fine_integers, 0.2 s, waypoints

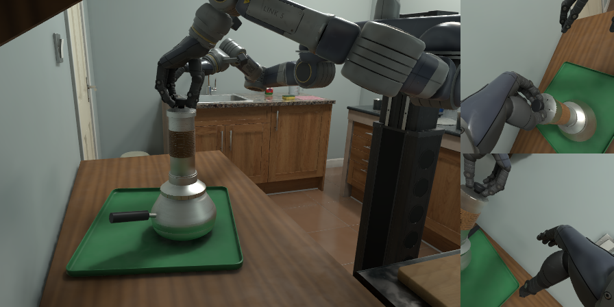R 522 -243 299, 48 12 -87, 84 20 50, 96, tips 15 -10 124, 21 103 125, 4 103 125, -13 104 122, -28 102 103. L 577 -32 317, 1 1 -100, -70 71 0, 18, tips 15 -31 124, 21 -63 125, 4 -64 126, -12 -57 121, -28 -59 109. Base. Camera 792 684 422, -41 -87 -29, -91 42 2
52179,-24302,29871,17056,21720,5837,9600,1490,-989,12371,2135,10313,12513,393,10276,12487,-1257,10397,12168,-2821,10244,10328,57654,-3167,31748,-11864,28954,92,1778,1528,-3059,12404,2116,-6311,12505,379,-6363,12570,-1246,-5691,12110,-2757,-5887,10903,0,0,0

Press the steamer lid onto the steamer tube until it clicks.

52164,-24307,29896,17053,21714,5838,9600,1487,-1016,12336,2141,10308,12516,398,10290,12485,-1271,10340,12142,-2818,10277,10373,57691,-3208,31905,-11864,28952,114,1912,1526,-2903,12405,2122,-6461,12504,373,-6511,12569,-1246,-5891,12110,-2757,-6087,10903,-4,-2,3
